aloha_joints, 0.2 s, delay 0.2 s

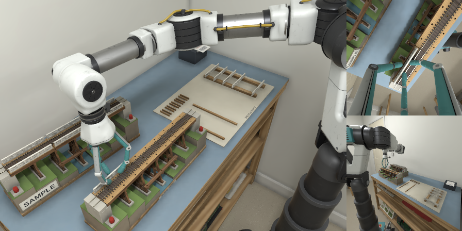R joints 80 20 -81 61 -97 92 80, 624 -40 163, -7 4 -100, -76 65 8, 28, tips 0 -13 199, 21 13 199, -21 12 199. Torso joints 484. Base. Camera 500 480 817, -7 -75 -66, -100 9 0
[1.400, 0.348, -1.409, 1.057, -1.693, 1.604, 1.405, 0.16, 0.000, -0.013, 0.199, 0.021, 0.013, 0.199, -0.021, 0.012, 0.199, 0.484, 0.000, 0.000, 0.000]

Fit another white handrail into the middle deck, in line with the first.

[1.400, 0.348, -1.409, 1.057, -1.693, 1.604, 1.405, 0.20, 0.000, -0.013, 0.200, 0.024, 0.015, 0.200, -0.026, 0.015, 0.199, 0.484, 0.000, 0.000, 0.000]
